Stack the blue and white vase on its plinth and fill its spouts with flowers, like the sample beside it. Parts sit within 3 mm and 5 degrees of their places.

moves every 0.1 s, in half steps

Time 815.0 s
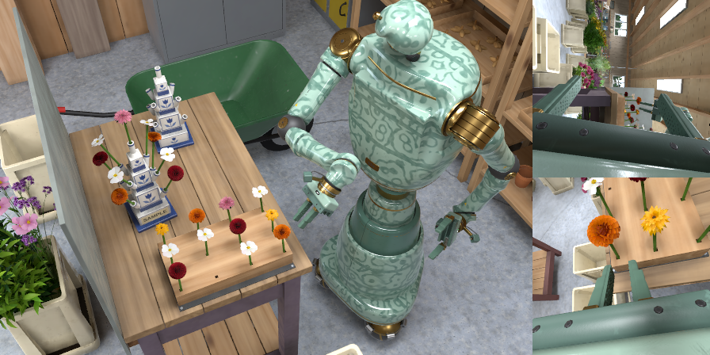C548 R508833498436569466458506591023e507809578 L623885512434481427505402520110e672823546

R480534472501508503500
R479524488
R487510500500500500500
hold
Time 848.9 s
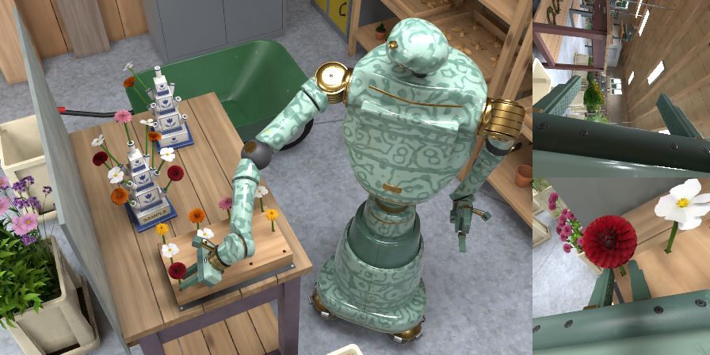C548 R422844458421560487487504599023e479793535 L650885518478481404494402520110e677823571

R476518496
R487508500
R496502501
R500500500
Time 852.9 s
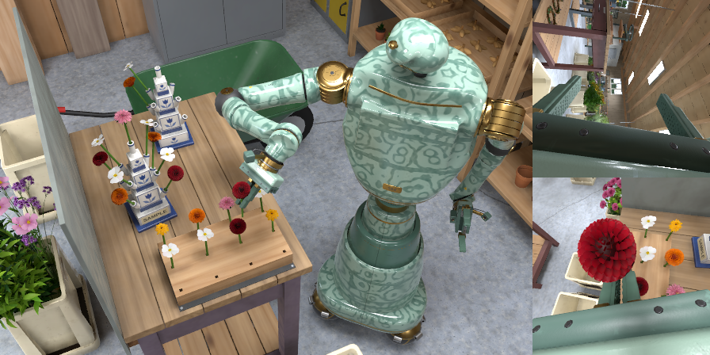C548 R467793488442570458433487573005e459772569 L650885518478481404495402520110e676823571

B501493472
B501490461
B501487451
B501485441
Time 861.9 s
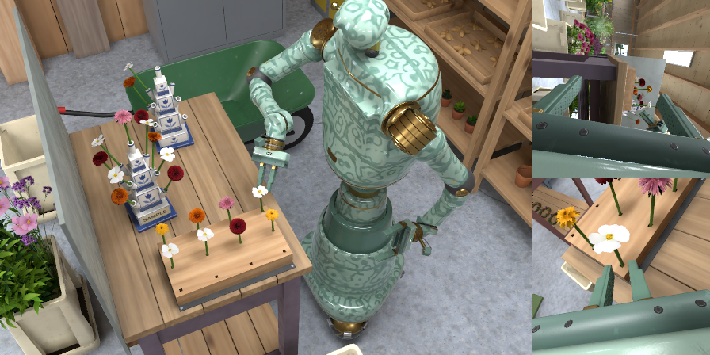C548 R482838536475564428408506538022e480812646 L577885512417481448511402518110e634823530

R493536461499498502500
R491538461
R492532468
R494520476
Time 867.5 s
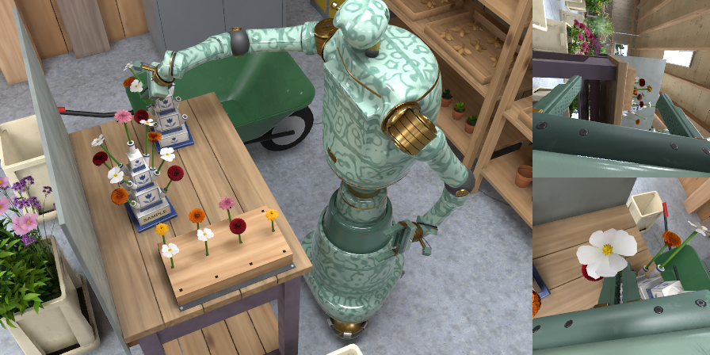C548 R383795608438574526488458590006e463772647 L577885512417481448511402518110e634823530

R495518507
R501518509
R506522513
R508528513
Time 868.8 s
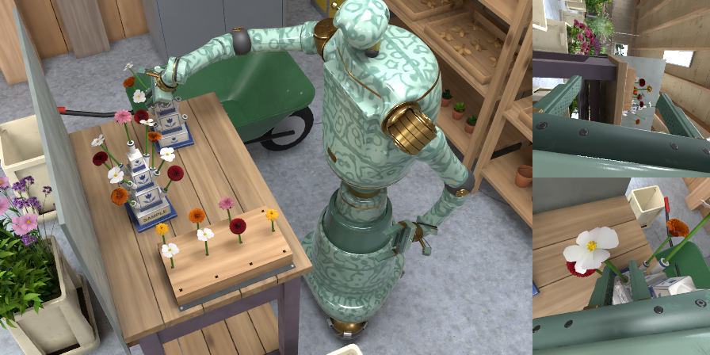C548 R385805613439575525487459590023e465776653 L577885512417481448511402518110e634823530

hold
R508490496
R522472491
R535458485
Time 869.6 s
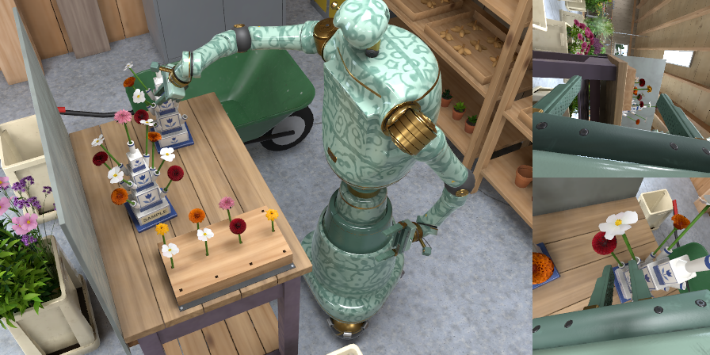C548 R397798603436575516481464591023e465774655 L577885512417481448511402518110e634823530

R564530421483480500500
R567536413483480500500
R566540415485480499500
R568540416485482499500
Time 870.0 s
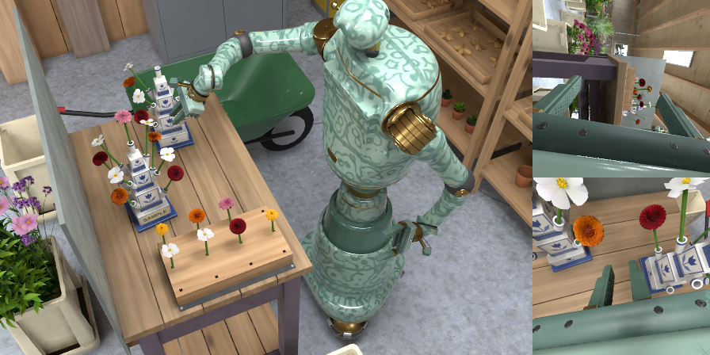C548 R411805585435576498468475591023e466780654 L577885512417481448511402518110e634823530

R568542416484482498500
R570542417484482498500
R569540419485482499500e503528473
R571538419487484500500
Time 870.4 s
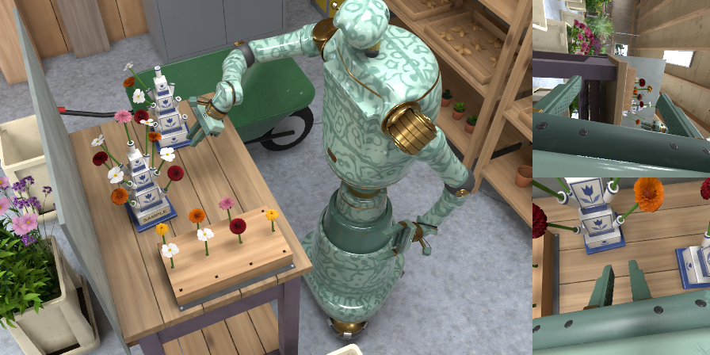C548 R424813570437576484458484589023e467787649 L577885512417481448511402518110e634823530

R571538419487484500500
R572538422485486499500
R572538422485486499500
R572538422487488500500
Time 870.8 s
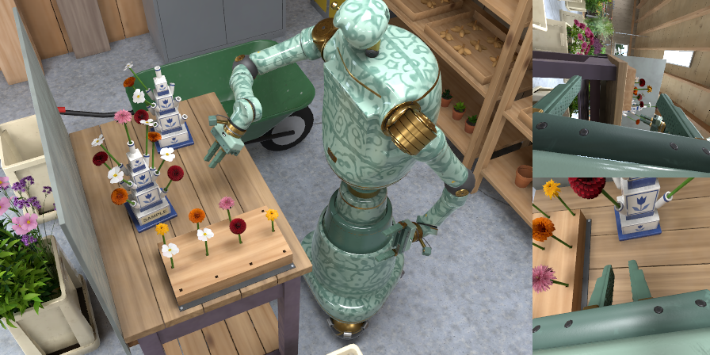C548 R441822551440573468447493585023e469795640 L577885512417481448511402518110e634823530

R574536422487488500500
R575536421487490500500e518534445
R572536422487492500500
R564536427489492500500
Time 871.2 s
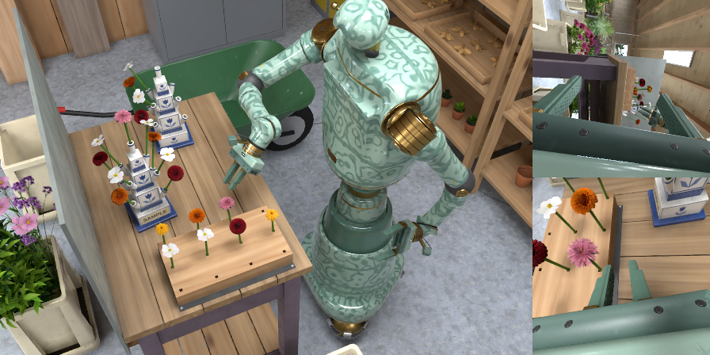C548 R456830534442570458442501581023e473803628 L577885512417481448511402518110e634823530

R555532435489492500500
R536530447489494500500
R508526465
R494520481496498501500
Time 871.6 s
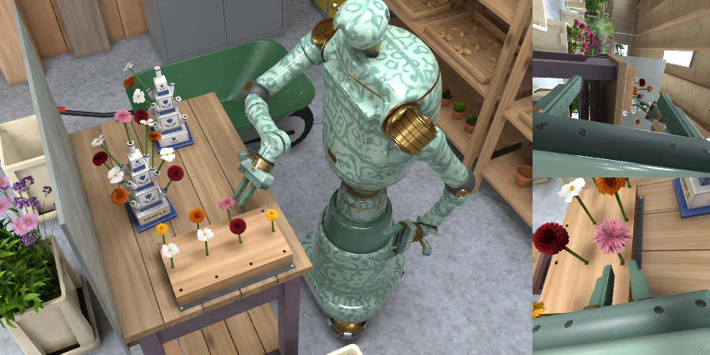C548 R461836524443567452439505579023e477807621 L577885512417481448511402518110e634823530

hold
R498500499
Re496492499
hold
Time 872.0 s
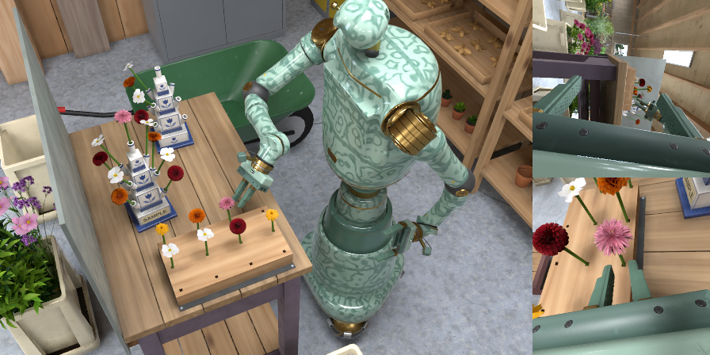C548 R461837523443566451439505579023e477807620 L577885512417481448511402518110e634823530

hold
hold
R492514493
R483528483499500502500
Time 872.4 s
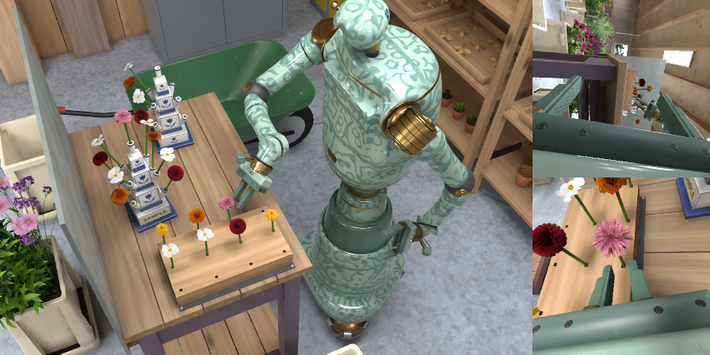C548 R460839522443566452439505579023e477807620 L577885512417481448511402518110e634823530

R475536476
R471536475501500503500
R474530478
R482520485499500502500
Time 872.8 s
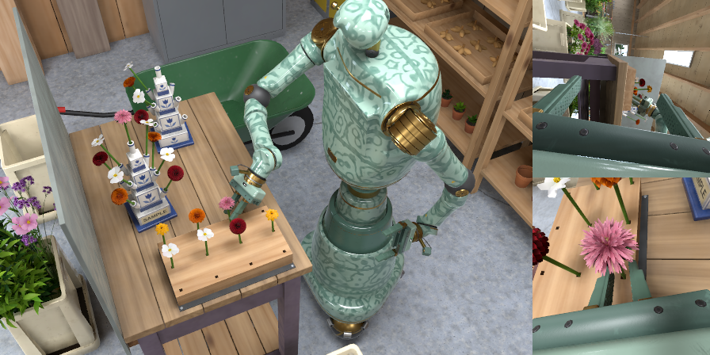C548 R454846518442566452439504579023e478807616 L577885512417481448511402518110e634823530

R492510493
hold
R500500500
R500498500500500500487
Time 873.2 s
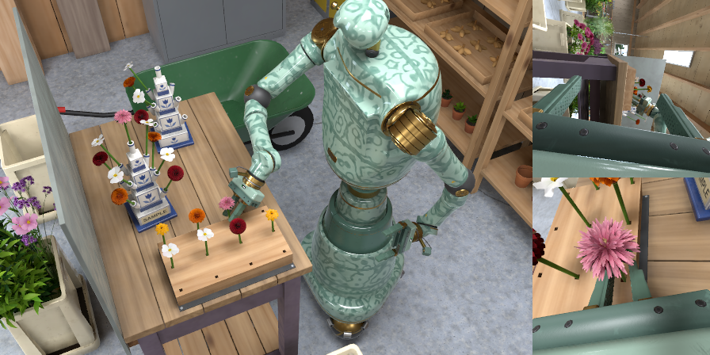C548 R454847517442565452439504579023e478807616 L577885512417481448511402518110e634823530

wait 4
R500500500
hold
R500500500500500500503
R500500500500500500503
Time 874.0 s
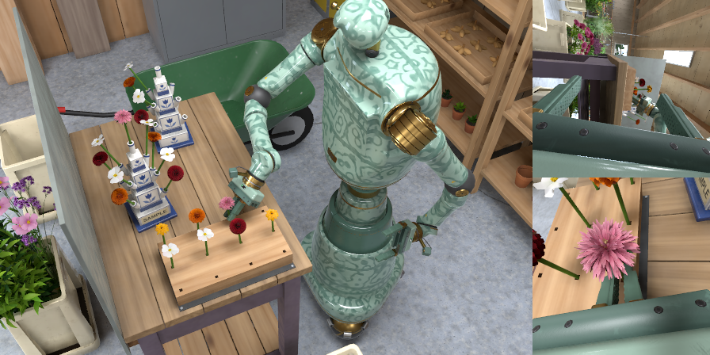C548 R453847517442565452439504579012e478807615 L577885512417481448511402518110e634823530

R500500500500500500503
R502498501500500500495
hold
hold
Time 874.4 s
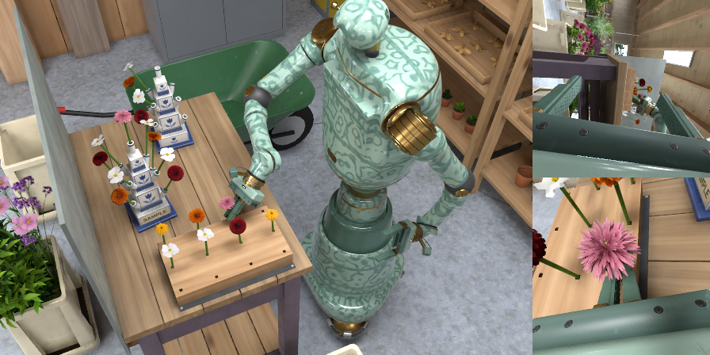C548 R454846517442565452439504579006e478807615 L577885512417481448511402518110e634823530

hold
R499478502e489488500
R497454501e485480501
R495428502500500500497e483474500
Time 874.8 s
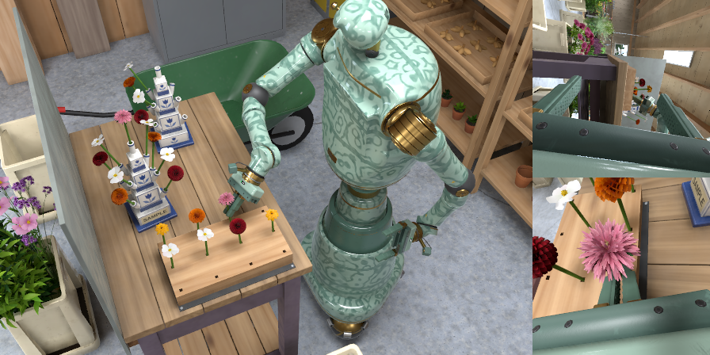C548 R453842517442565452439504579006e477805616 L577885512417481448511402518110e634823530

R495412509500502500500e483472500
R487408525499508502500e480472510
R478414545499512502508
R469424563501512503500
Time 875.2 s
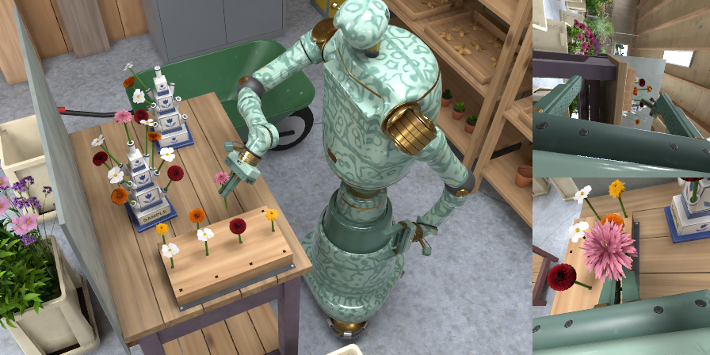C548 R450822524439565454443504582005e473800618 L577885512417481448511402518110e634823530

R464428576501512503500
R462432584501514503500e477474558
R459438585502514501500e479470560
R458440587502512501500e484472564
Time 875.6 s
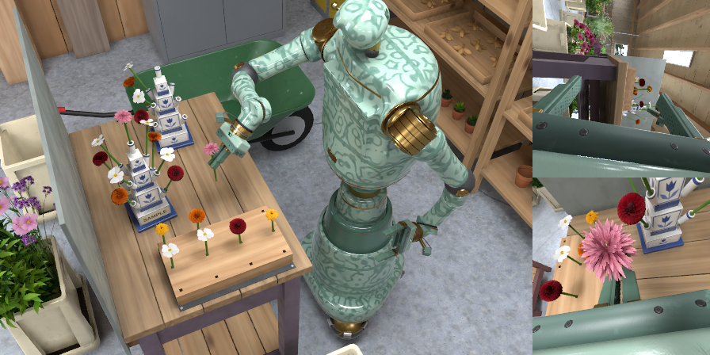C548 R442808541434564460451503587005e468794630 L577885512417481448511402518110e634823530

R458442587502512501500e485466565
R458444589502512501500
R455444590502512501500
R453446590503512499500
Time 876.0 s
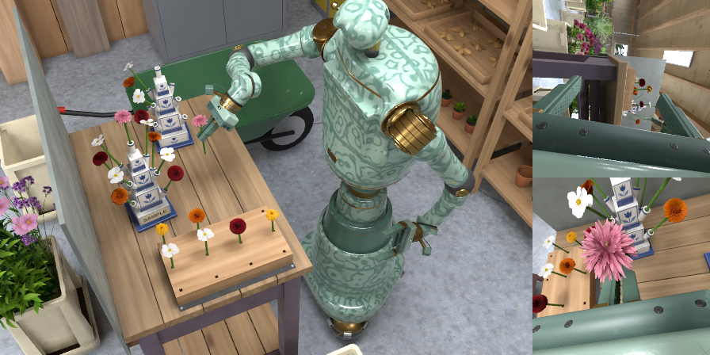C548 R434798557431564466457502590005e466788644 L577885512417481448511402518110e634823530

R454446588503512499500
R453446590503510499500
R455446590500510500500
R456450588500510500500
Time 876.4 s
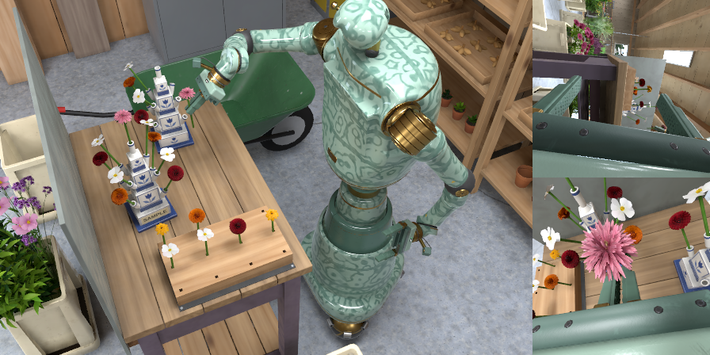C548 R425786576429565472464502593005e467780658 L577885512417481448511402518110e634823530

R454450588502510501500
R452450587503510499500
R452450587503510499500
R453452590502510501500
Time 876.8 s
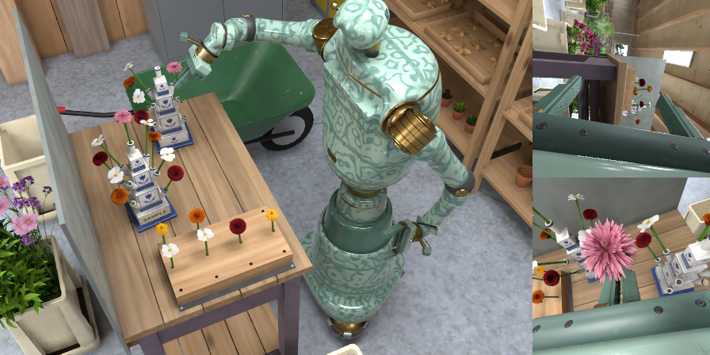C548 R414775597428566478471500596005e470774669 L577885512417481448511402518110e634823530

R453454590502510501500
R451456591500510500500
R451456591499510502500
R451460591499510502500
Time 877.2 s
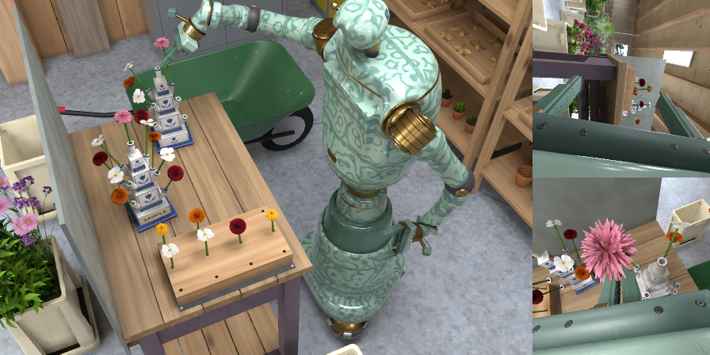C548 R405767614427566483477500597005e474769677 L577885512417481448511402518110e634823530

R453464590501512503500
R459472574501512503500
R467484556501510503500
R479504531499506502500
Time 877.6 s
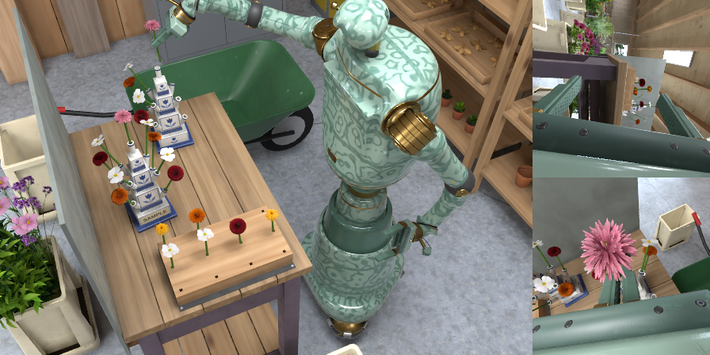C548 R396761630425565489485500599005e476767680 L577885512417481448511402518110e634823530

R485520512499504502500
R493518502
hold
hold
hold
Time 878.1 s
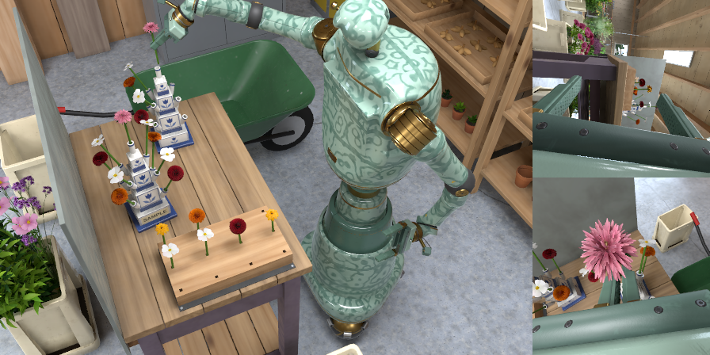C548 R394764631424564490486500599005e477768681 L577885512417481448511402518110e634823530

R497506497
R491514495499500497500
R493518495
R498520499
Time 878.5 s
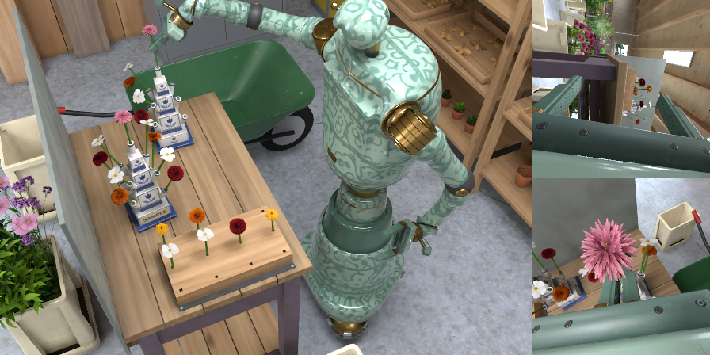C548 R393766631425565489486501599005e477769680 L577885512417481448511402518110e634823530

R502526501
R502532501
R500536500
R500532500
